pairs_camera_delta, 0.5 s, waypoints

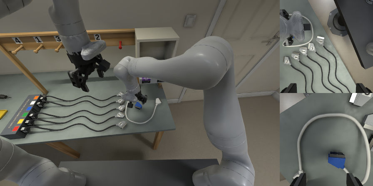R -11 53 742, 17 51 84, -93 -19 31, 62. L -186 -46 452, 0 66 75, -41 69 -60, 85. Camera 744, 0 -66 -75

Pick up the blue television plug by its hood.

R: position x=-6 y=+26 z=+98 rotation rx=+2.6 ry=+3.0 rz=+4.0 | L: position x=-3 y=+0 z=+0 rotation rx=+0.0 ry=-9.8 rz=-11.1
